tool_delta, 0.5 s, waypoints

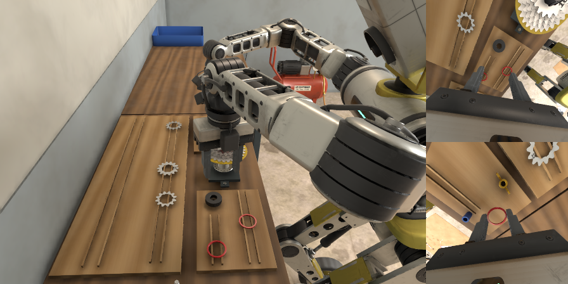R 9 487 918, 0 100 -1, -89 0 46, 40. L 24 397 479, 0 100 0, 95 0 31, 55. Base. Camera 554, 1 57 82, 100 -1 0

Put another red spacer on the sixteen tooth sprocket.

R610426415500500500490 L405459577500499511500 B500500500
